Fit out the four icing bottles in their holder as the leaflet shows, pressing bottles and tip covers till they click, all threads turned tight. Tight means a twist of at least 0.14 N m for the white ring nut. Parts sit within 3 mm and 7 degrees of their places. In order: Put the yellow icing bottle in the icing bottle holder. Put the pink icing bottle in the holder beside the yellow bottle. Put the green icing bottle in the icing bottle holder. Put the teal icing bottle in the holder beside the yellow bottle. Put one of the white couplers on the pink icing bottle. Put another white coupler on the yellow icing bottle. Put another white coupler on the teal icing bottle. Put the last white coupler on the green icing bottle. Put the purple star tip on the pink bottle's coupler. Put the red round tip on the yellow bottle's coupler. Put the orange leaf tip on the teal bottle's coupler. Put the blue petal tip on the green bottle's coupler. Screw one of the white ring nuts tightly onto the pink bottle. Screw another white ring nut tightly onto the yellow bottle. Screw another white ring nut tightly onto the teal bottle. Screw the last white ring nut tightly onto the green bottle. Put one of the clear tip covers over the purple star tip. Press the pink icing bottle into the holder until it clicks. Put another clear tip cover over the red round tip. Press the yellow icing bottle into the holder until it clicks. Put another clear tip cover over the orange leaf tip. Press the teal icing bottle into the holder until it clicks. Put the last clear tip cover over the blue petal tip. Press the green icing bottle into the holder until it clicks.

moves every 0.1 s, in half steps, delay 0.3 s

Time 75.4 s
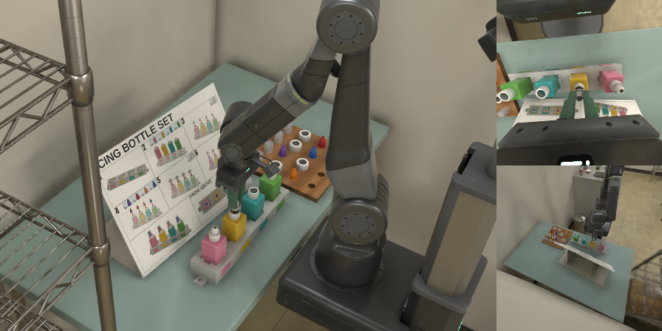C541 R509779531500600500448500415015e550641507

R500512500
hold
hold
R501502499500500500513
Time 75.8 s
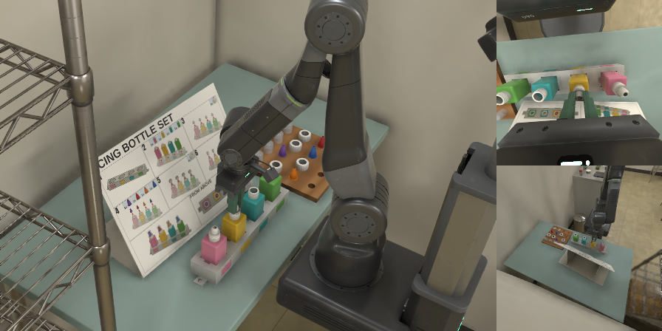C541 R509782531500600500448500415015e545642508

hold
hold
hold
hold
hold
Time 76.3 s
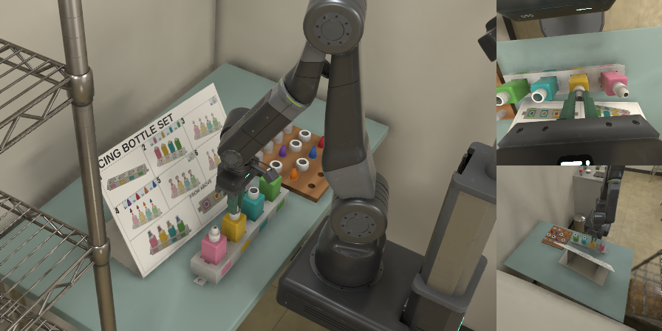C541 R509783531499600500448500415028e545642508

R501484501
R503468503
R516464515
R531470534
R548484557
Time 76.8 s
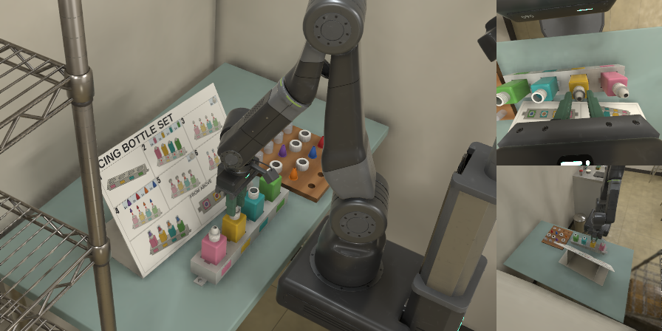C541 R509781531500600500448500415028e549641507

R560496570
R567504575
R568508576
R568514576
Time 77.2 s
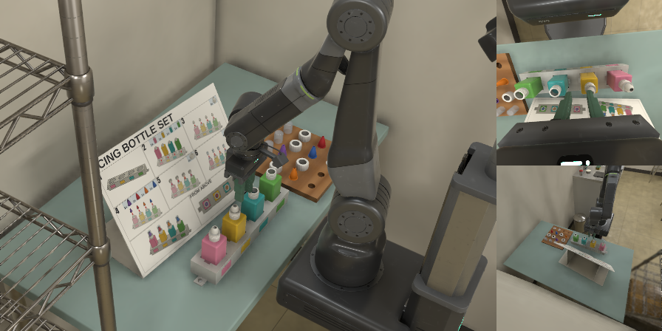C541 R517775540499600500448499415028e557640509

R566516577
R566518577
R566520577
R568522576
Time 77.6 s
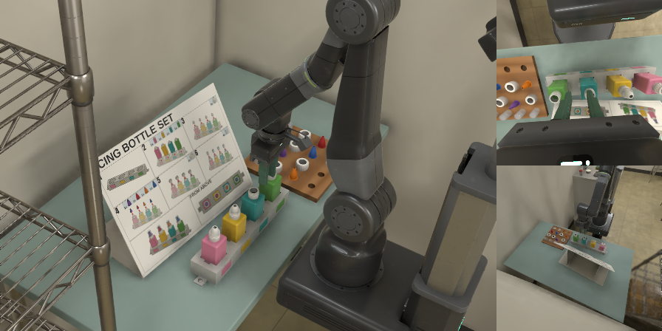C541 R531778556499600499448499415028e557640517

R567524575
R565524576
R565526576
R567528575
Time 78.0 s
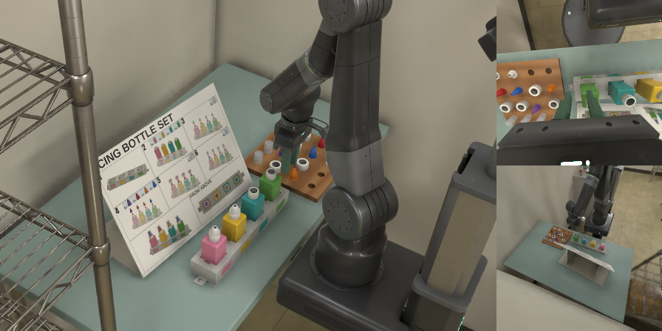C541 R545782573499600499448499415028e556643530

R565528573
R564530572
R563534570
R556534563
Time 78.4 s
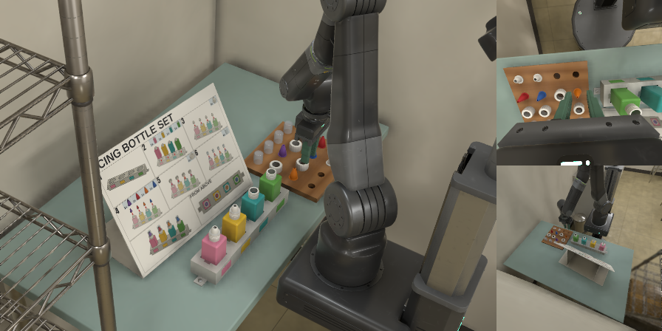C541 R559788589499600500448499415028e559649546

R547530552
R532524536
R520516522
R509508510
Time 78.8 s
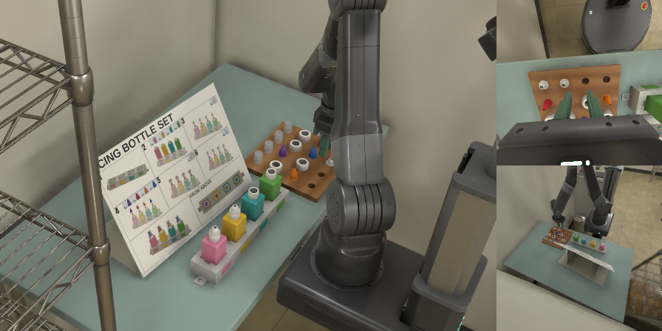C541 R572794604499600500448499415028e564656561

hold
hold
hold
hold
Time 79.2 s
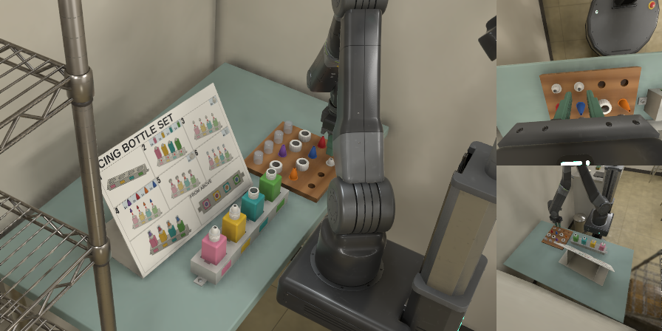C541 R576798608499600500448500415028e565658564

hold
R499498496
hold
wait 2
R499514499
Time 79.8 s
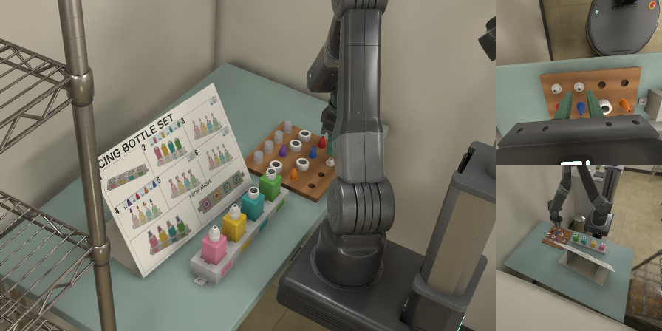C541 R576798608499600500448500415028e565658564

R499528499
R499536499
R499536499
R500530497
R500522497
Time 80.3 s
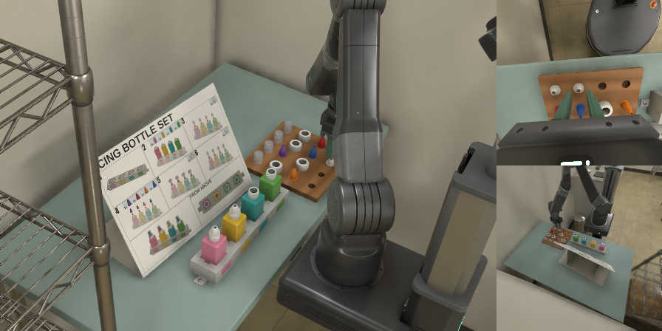C541 R575802608499600500448500415028e564661568

R500512497
hold
hold
R500498497500500500472
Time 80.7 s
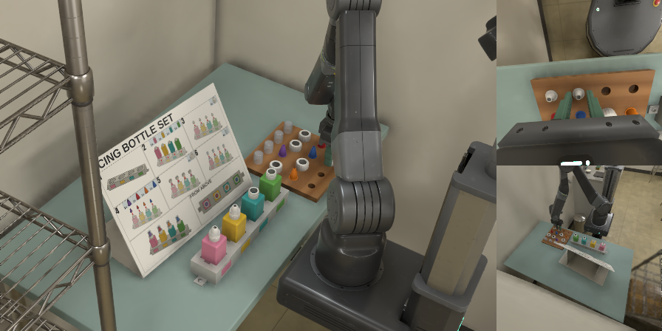C541 R575808608499600500448500415028e564664572

hold
hold
hold
hold
hold
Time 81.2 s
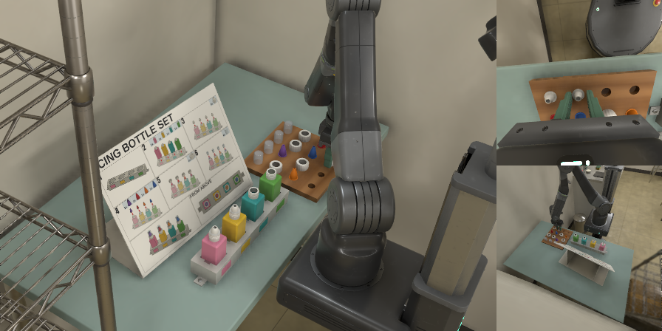C541 R575808608499600500448500415016e564664572

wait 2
R499484499
R497464497
R488442487
R475428472
R459426454
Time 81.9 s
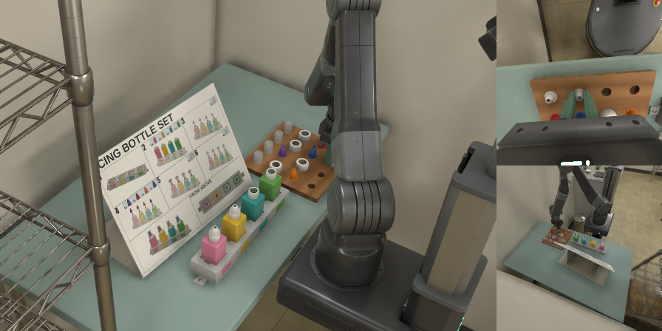C541 R575806608499600500448500415015e564662569

R447436440499500499500
R439448434
R435456430
R433462428
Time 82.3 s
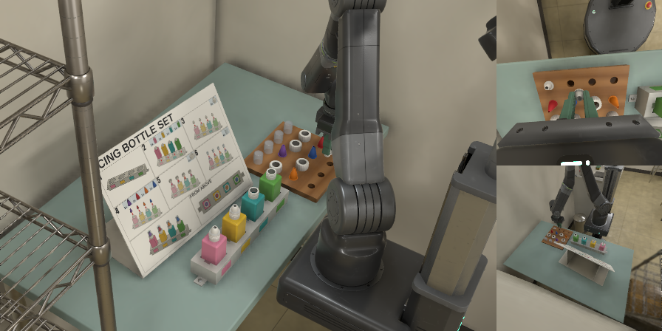C541 R569791601500600500448500415015e561651552

R432466427
R431472425
R429476424
R429480424
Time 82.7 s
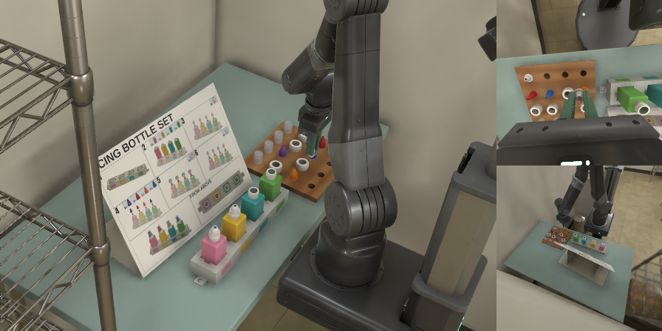C541 R555782586501600500448501415015e558644535

R428482422
R428488422
R428494425
R434500432
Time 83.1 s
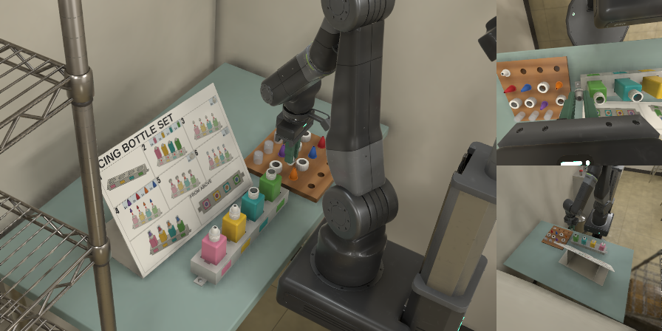C541 R540777570501600500448501415015e557641520

R444506443
R460510458
R473510473
R487506488
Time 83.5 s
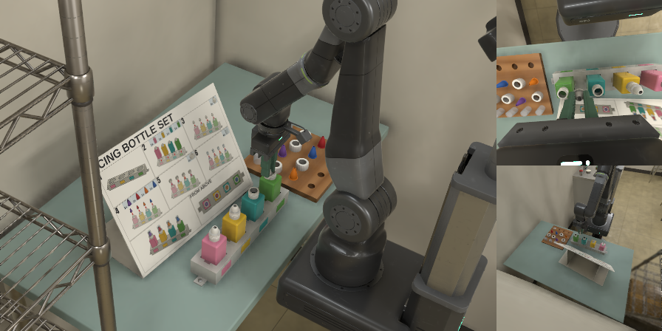C541 R525776554501600500448501415015e555640513

hold
hold
hold
hold
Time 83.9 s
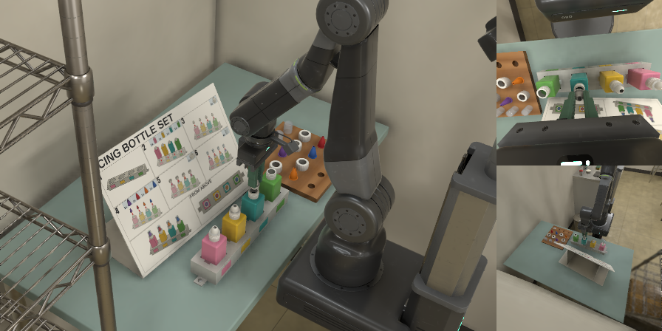C541 R520778549500600500448500415015e553641513

hold
hold
R503500500
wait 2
R500500500
hold
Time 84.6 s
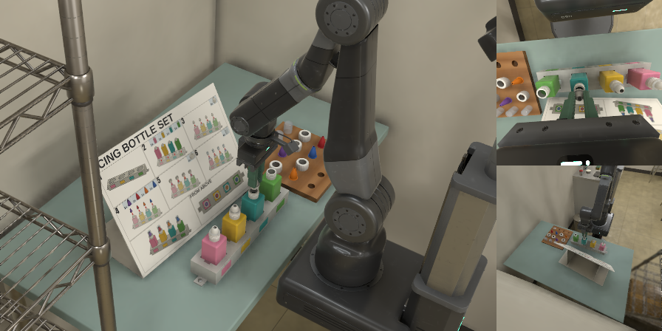C541 R521778550500600500448500415015e553641513

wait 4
R500506500
R500512497
R500516497
R500516500
R500514500
R500512500
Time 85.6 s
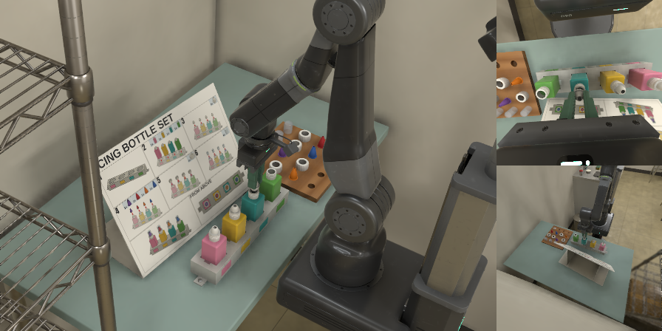C541 R521780549500600500448500415015e550641515

R500506500
hold
hold
R500502500500500500513
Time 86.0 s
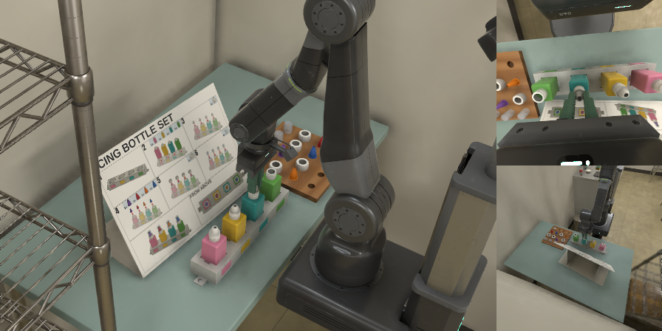C541 R521782550500600500448500415015e548642516

hold
hold
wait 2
R501500499
hold
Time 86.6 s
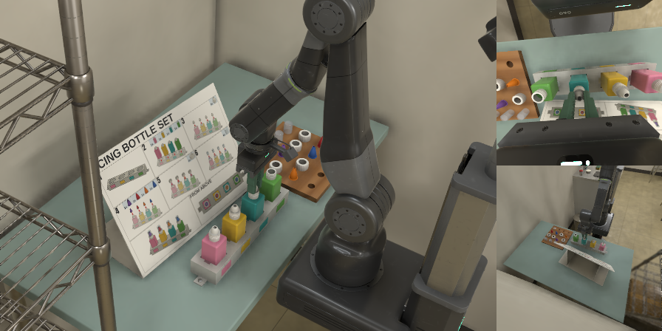C541 R520783550500600500448500415028e547642516

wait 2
R500484500
R503468503
R517464517
R533472535
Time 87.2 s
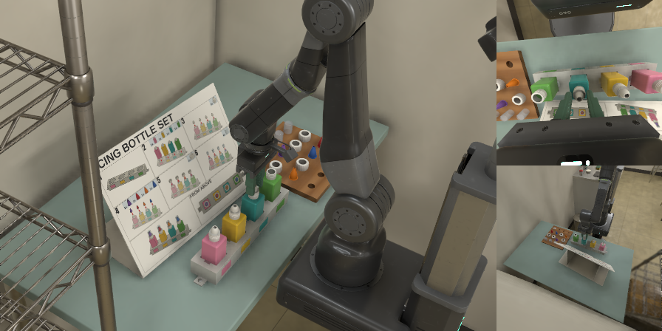C541 R521782549500600500448500415028e549642516

R549488555
R563500570
R569510578
R569516578
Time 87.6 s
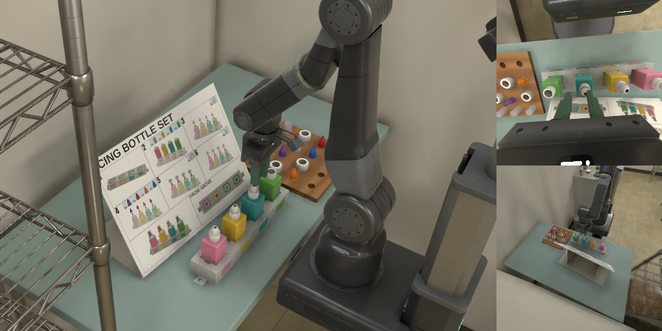C541 R525776555500600499448499415028e556640515

R569520578
R569522578
R569524578
R568526576
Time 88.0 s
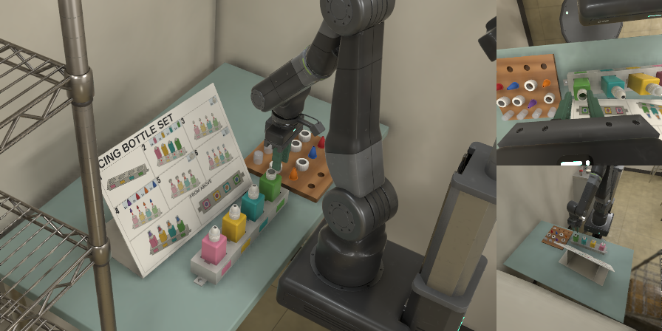C541 R540778571499600499448499415028e556642526

R568526576
R568526576
R568528576
R568530576
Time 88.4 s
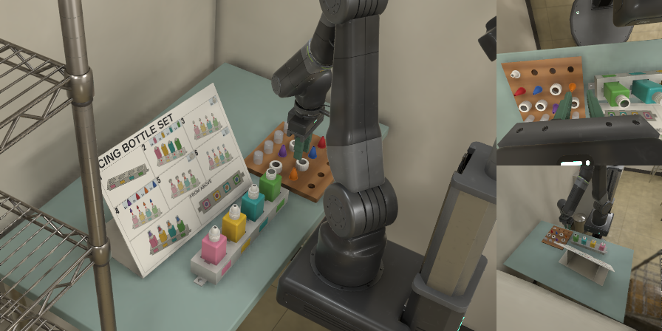C541 R554784588499600499448499415028e558647542

R568532573
R565534570
R559532566
R549528555
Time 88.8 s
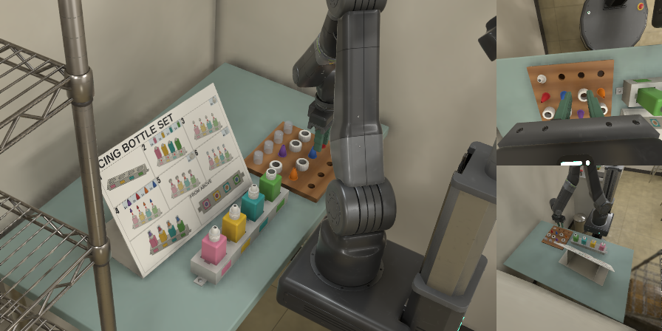C541 R569790604499600499448499415028e563654557

R535520539
R521514524
R511506509
hold
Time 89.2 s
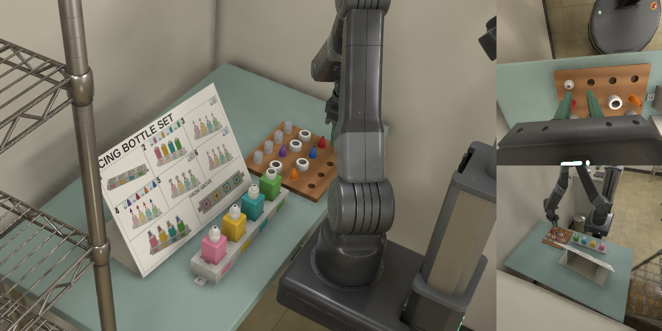C541 R581796617500600499448499415028e568661569

hold
R499500499
R500500500
hold
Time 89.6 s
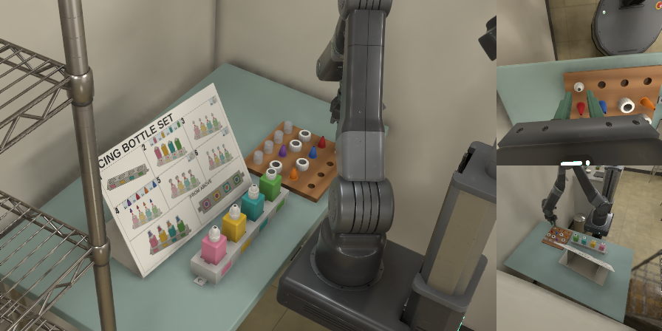C541 R583798620500600499448499415028e569662570

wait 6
R499498496
hold
hold
hold
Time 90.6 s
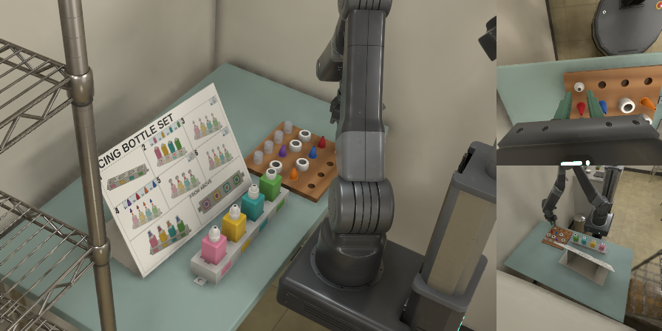C541 R583798620500600500448500415028e569662570

R499512499
R500528497
R500536497
R500536497
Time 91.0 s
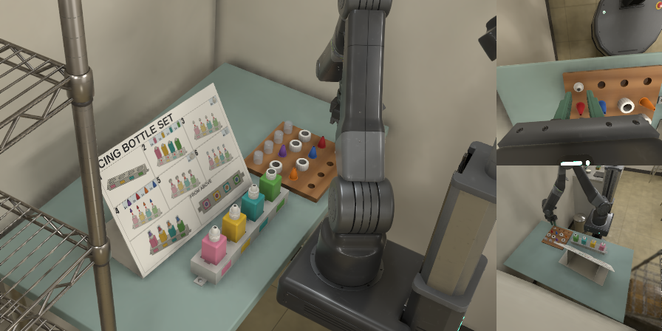C541 R583799620500600500448500415028e569663571

R499530499
R499522499
hold
R500502497
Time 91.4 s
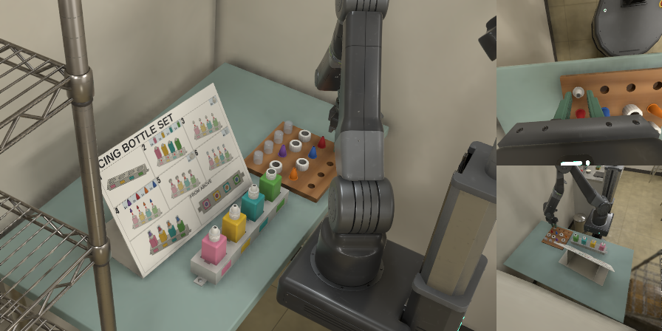C541 R583806619500600499448499415028e569667576

hold
R501498499503500500472
hold
R499498499500500500500
R499500499
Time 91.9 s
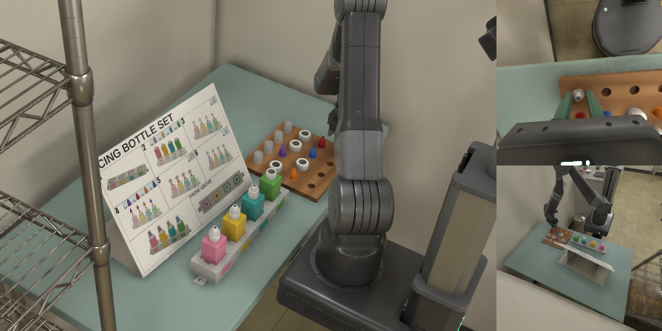C541 R583808619500600500448500415028e569668577

hold
hold
hold
hold
